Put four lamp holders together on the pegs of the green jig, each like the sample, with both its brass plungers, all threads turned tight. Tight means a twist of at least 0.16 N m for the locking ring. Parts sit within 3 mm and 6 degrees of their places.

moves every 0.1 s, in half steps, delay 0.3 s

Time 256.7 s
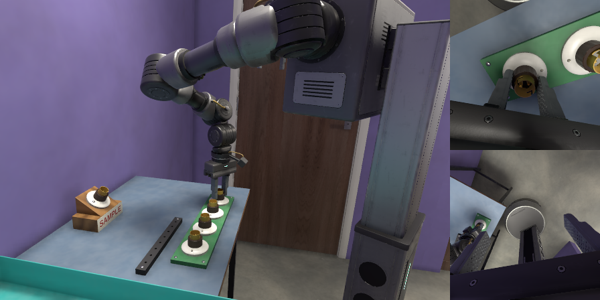C515 R549494557499600500584500554110e611402555 L502604481500600500423500437036e459505449

L500500500498598501500
L500500500500574500500
L502500499499546498500
L502500499500530500500
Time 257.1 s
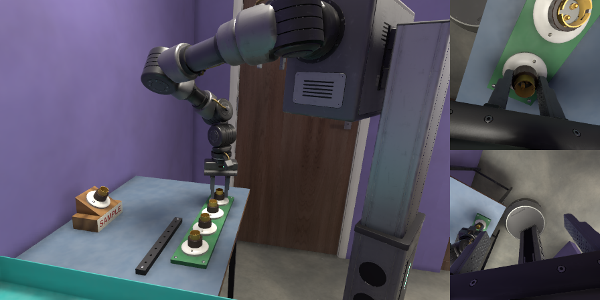C515 R549494557500600500584500554110e611402555 L502604481499600500400499501036e460500452

L502500499500526500500
L502500499500526500500
L502500499499524498500
L502500499500520500500
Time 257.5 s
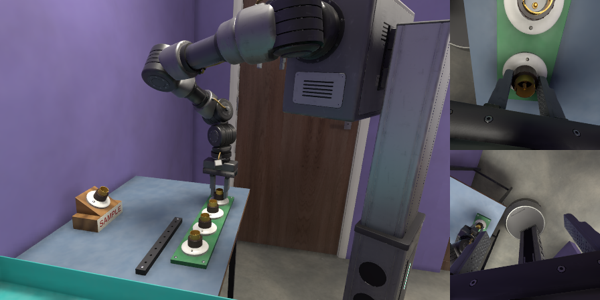C515 R549494557500600500584500554110e611402555 L502604481499600500406499533036e460498454

L502500499500514500500
L502498499500510500500
L500500500500498500500
hold
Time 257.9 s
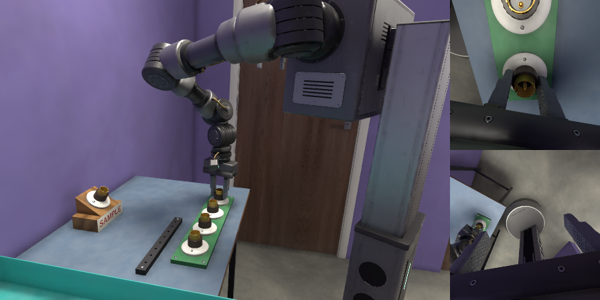C515 R549494557500600500584500554110e611402555 L502604481499600501411499546036e460497454

hold
hold
hold
L500500500500500500513
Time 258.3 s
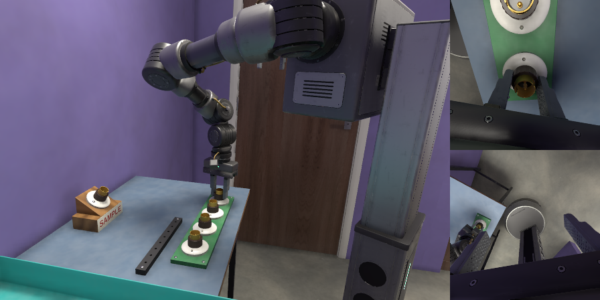C515 R549494557499600500584500554110e611402555 L502604481500600501411499547036e461497454

hold
hold
hold
L500498500
L500486500
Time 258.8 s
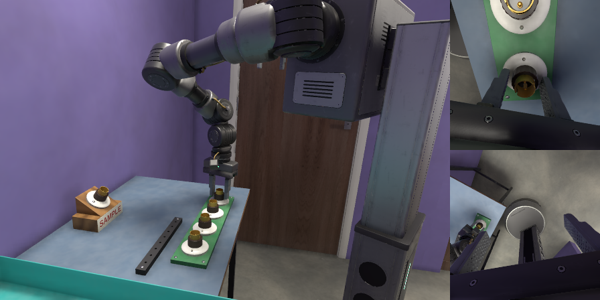C515 R549494557499600500584500554110e611402555 L502604481500600501411499546049e461497454

L500468500
L496440500500496500500
L490416502500488500540
L472402506500468500540
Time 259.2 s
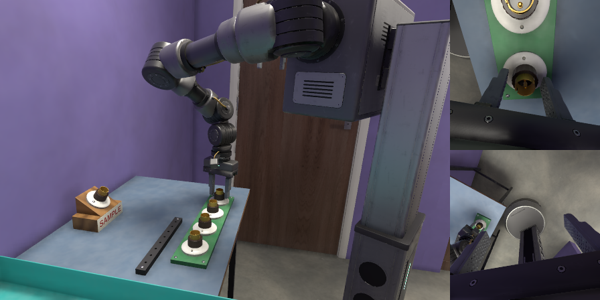C515 R549494557499600500584500554110e611402555 L502602481499600501411499546049e460497455

L454402509500446500540
L436410513497426499540e471424463
L429424513497418499540e474434459
L440450513499430498533
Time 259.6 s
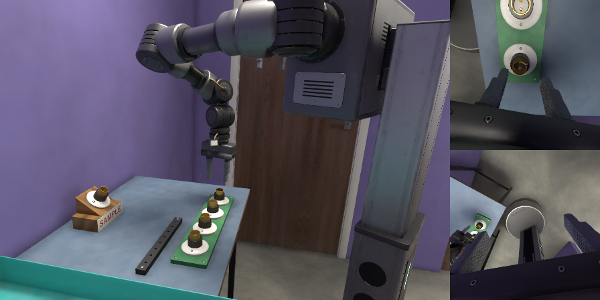C515 R549494557499600500584500554110e611402555 L498586482499600501406499534056e457486453

L460476509500454500500
L480494504500476500500
hold
hold
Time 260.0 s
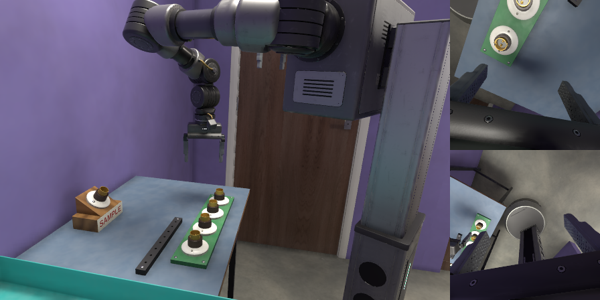C515 R549494557499600500584500554110e611402555 L486573484500600500401500485110e452473445

hold
hold
hold
hold
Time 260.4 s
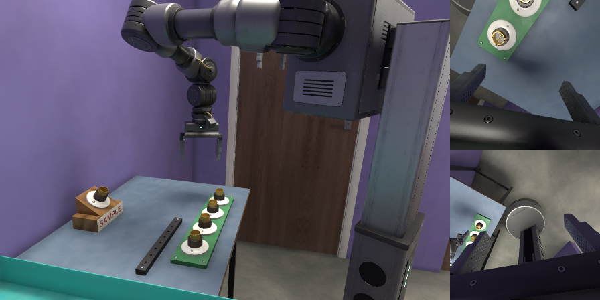C515 R549494557499600500584500554110e611402555 L485573485500600500402500479110e451473444

hold
hold
hold
hold
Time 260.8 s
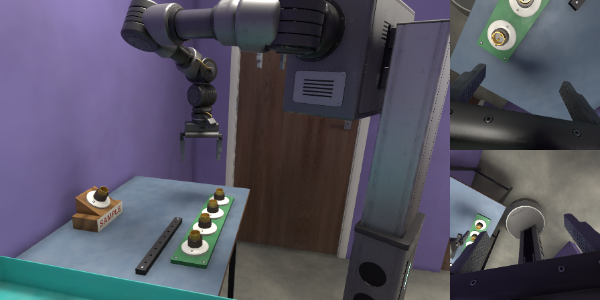C515 R549494557499600500584500554110e611402555 L485573484500600500402500479110e451473444

hold
hold
hold
hold
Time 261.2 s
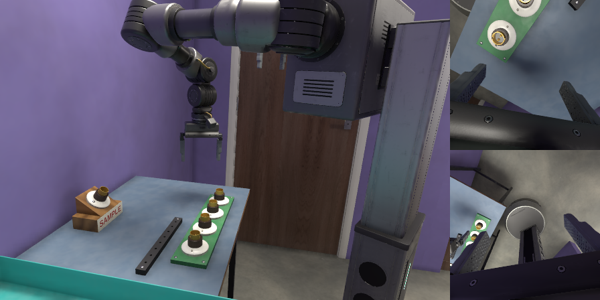C515 R549494557499600500584500554110e611402555 L485573484500600500402500479110e451473444

done
